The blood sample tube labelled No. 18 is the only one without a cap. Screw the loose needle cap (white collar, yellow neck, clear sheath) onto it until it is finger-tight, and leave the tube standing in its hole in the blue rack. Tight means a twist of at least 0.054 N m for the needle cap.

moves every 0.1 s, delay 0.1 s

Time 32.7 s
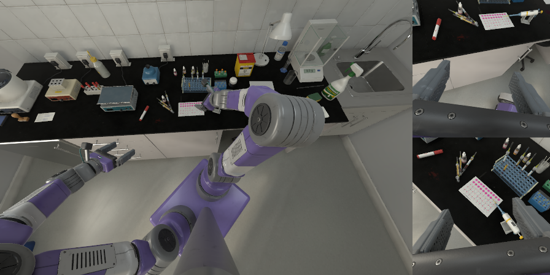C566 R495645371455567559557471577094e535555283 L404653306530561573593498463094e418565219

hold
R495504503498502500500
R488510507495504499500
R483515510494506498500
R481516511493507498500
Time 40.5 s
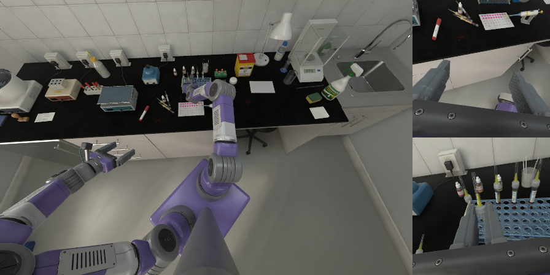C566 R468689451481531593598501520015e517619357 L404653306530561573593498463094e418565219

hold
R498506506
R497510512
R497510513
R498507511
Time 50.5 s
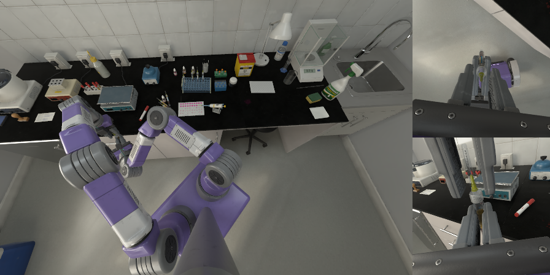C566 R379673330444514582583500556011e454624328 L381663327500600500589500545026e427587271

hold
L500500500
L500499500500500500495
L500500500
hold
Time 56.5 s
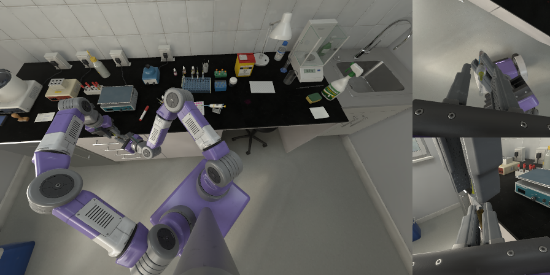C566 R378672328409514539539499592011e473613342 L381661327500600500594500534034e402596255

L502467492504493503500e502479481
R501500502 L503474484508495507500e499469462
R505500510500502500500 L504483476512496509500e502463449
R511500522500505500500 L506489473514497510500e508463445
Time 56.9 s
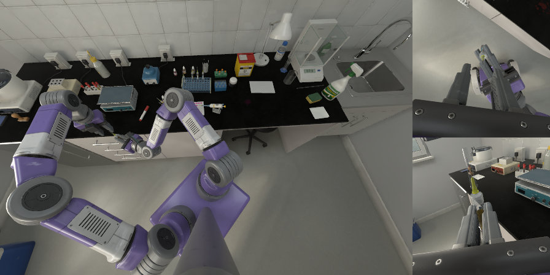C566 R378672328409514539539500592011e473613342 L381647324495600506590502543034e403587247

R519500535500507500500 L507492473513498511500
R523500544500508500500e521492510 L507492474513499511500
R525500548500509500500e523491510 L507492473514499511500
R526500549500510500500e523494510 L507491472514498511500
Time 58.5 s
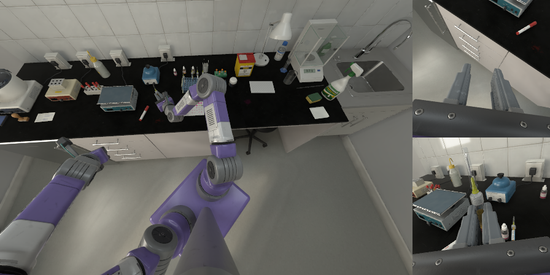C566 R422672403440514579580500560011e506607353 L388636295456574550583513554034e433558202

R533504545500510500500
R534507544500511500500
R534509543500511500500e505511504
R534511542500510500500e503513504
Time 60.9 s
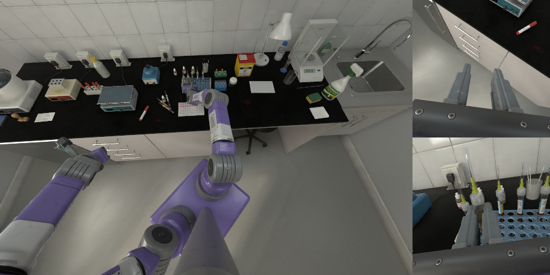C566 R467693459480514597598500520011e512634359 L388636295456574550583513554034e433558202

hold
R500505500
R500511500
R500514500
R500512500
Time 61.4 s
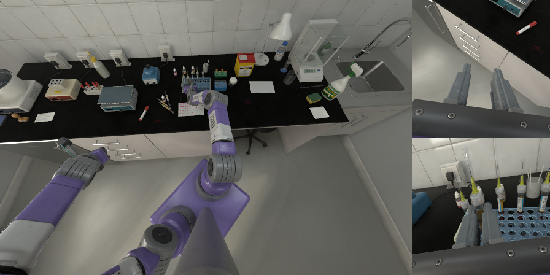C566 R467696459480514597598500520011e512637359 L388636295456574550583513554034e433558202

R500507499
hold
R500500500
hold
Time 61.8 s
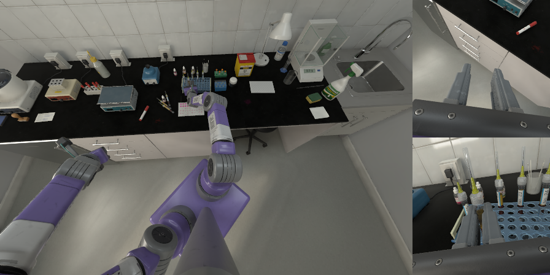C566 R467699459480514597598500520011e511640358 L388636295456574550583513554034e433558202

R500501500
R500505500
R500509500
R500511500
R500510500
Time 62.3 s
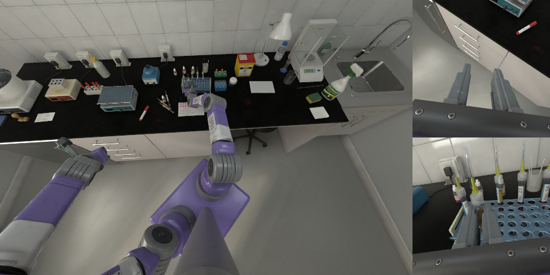C566 R467702459480514597598500520011e511642358 L388636295456574550583513554034e433558202

R500506500
hold
R500500500
hold
R500500500500500500525
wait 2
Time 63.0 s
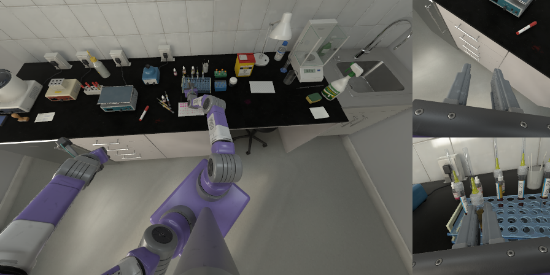C566 R467704459480514597598500520011e510644358 L388636295456574550583513554034e433558202

hold
hold
hold
R500500498
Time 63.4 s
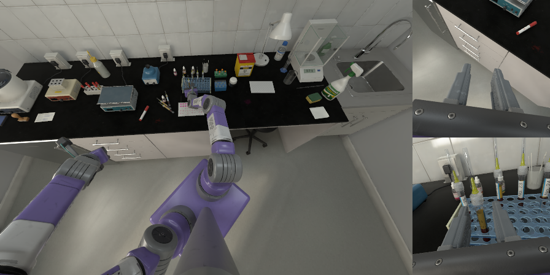C566 R467704459480514597598500520036e510644358 L388636295456574550583513554034e433558202

R502498489e502489502
R505496479
R505493474498500499500
R506491473494500499500
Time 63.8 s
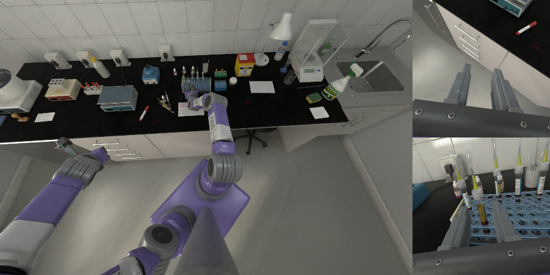C566 R468703454480514597598500520036e512640358 L388636295456574550583513554034e433558202

R506485474489500498500
R505480476485500497500
R504477477482500496500
R504477477481500496500
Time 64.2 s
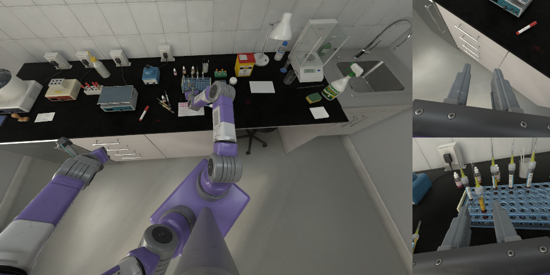C566 R470696442481532593598500520036e518622358 L388636295456574550583513554034e433558202

R504477476481500496500
R505478476481500496500
R503480479484500497500
R502484484487500497500
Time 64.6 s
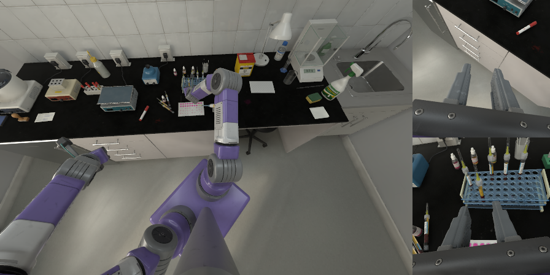C566 R473686432484557581598500520036e519599351 L388636295456574550583513554034e433558202

R501491491492500498500
hold
hold
hold
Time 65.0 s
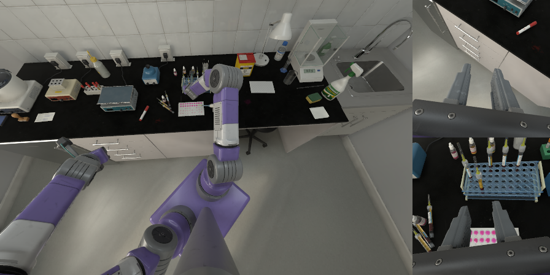C566 R473683428485564575598500520036e517591346 L388636295456574550583513554034e433558202

hold
hold
hold
hold
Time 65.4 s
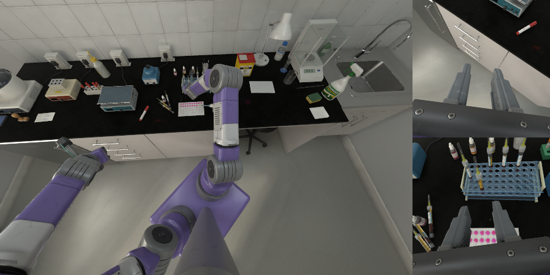C566 R473683428485564575598500520036e517591346 L388636295456574550583513554034e433558202

hold
hold
hold
hold
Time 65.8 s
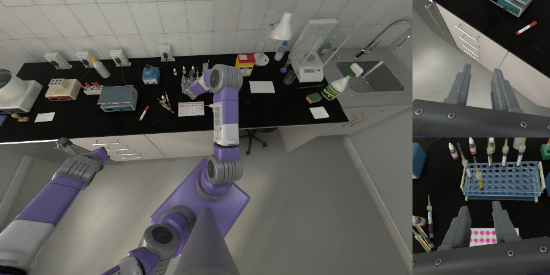C566 R473683428485564575598500520036e517591346 L388636295456574550583513554034e433558202

done
